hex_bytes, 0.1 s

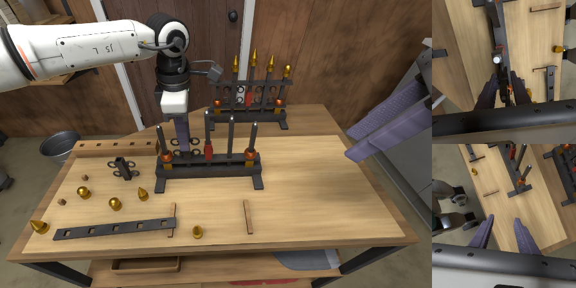R 238 240 236, -30 94 16, 46 0 89, 47. L -82 376 375, 1 100 0, 5 0 -100, 31. Base. Head -3 46. Camera 531, 0 72 70, 100 0 0

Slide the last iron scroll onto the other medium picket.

800800800800800800A148017FF767800800800C28800800800800800
